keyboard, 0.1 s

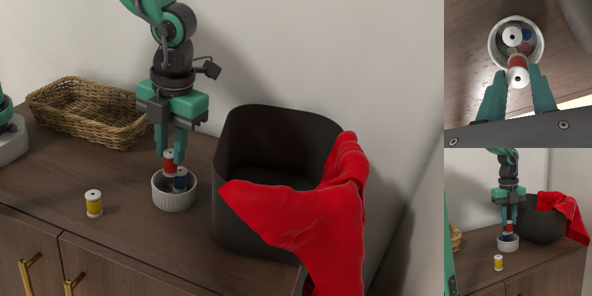R -51 398 576, 0 100 0, 85 0 -52, 26. Camera 511, 5 55 83, 100 -9 0

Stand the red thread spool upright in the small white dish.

> x5
